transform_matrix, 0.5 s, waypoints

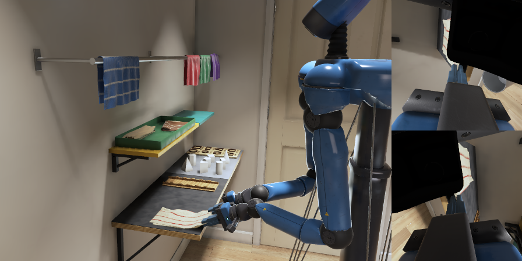R 471 -45 794, 90 5 -44, 44 -1 90, 3. L 473 63 793, 90 -9 -43, -43 0 -90, 3. Base. Camera 201 1339 1468, 24 -95 -22, -97 -25 2
right matrix: -0.042 0.439 0.897 0.471 0.999 -0.010 0.051 -0.045 0.031 0.898 -0.438 0.794; gripper: 0.003
left matrix: -0.081 -0.435 0.897 0.473 -0.996 0.005 -0.088 0.063 0.034 -0.901 -0.433 0.793; gripper: 0.003
base: 0.000 0.000 0.000

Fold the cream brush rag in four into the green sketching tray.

right matrix: -0.042 0.438 0.898 0.471 0.999 -0.010 0.051 -0.045 0.031 0.899 -0.437 0.846; gripper: 0.000
left matrix: -0.082 -0.432 0.898 0.473 -0.996 0.005 -0.088 0.063 0.033 -0.902 -0.431 0.846; gripper: 0.000
